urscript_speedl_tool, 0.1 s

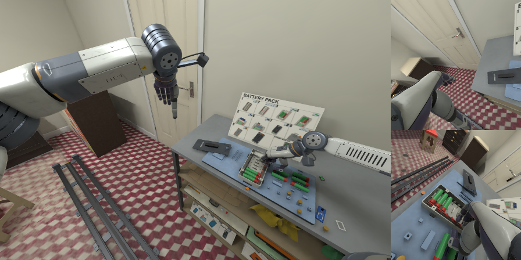R 356 506 396, 5 100 -4, -81 7 58, 9, tips 17 30 106, 18 65 108, 7 44 74, -10 40 66, -21 39 60. L -83 218 446, 0 100 0, 23 0 -97, 96, tips 15 12 123, 21 -106 124, 4 -106 125, -13 -107 122, -28 -104 102. Base. Camera 559, 0 58 81, 100 0 0

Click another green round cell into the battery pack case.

speedl(in_tool([-0.026, -0.042, 0.009, 0.21, 0.20, 1.20]), a=5) # right
rq_move(230) # right
set_thumb([0.000, 0.000, 0.000]) # right
set_index([0.000, 0.000, 0.000]) # right
set_middle([0.000, 0.000, 0.000]) # right
set_ring([0.000, 0.000, 0.000]) # right
set_little([0.000, 0.000, 0.000]) # right
speedl(in_tool([0.000, 0.000, 0.000, 0.00, 0.00, 0.00]), a=5) # left
rq_move(0) # left
set_thumb([0.000, 0.000, 0.000]) # left
set_index([0.000, 0.000, 0.000]) # left
set_middle([0.000, 0.000, 0.000]) # left
set_ring([0.000, 0.000, 0.000]) # left
set_little([0.000, 0.000, 0.000]) # left
set_base([0.000, 0.000, 0.00])
